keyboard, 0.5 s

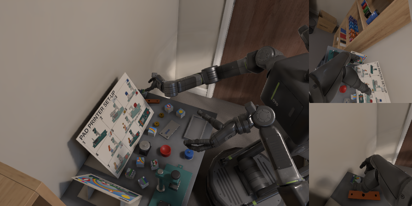R -64 1007 954, -70 69 19, 27 0 96, 33, tips 15 14 124, 15 80 125, 6 44 75, -10 41 66, -21 39 60. L 115 704 463, -83 23 51, 43 -32 84, 96, tips 15 12 123, 21 -106 124, 4 -106 125, -13 -107 122, -28 -104 102. Base. Camera 1903, -2 77 63, 100 3 0

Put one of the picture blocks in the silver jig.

R> a8 f17 w4 e1 l2 L> a1
